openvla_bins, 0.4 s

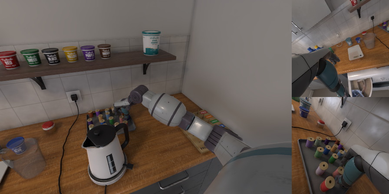R -161 133 896, -8 82 57, -84 -37 40, 18, tips 21 31 153, 23 85 155, 9 55 93. L -605 298 100, 0 85 52, 64 40 -66, 119, tips 21 14 152, 30 -130 154, 6 -130 154. Base. Head -39 32. Camera 632, 0 -85 -52

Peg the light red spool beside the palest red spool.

129 128 129 128 130 129 21 128 131 128 128 124 128 128 128 128 128 128 128 128 128 128 255 128 128 128 128 128 128 128 128 128 128 128 128 128 128
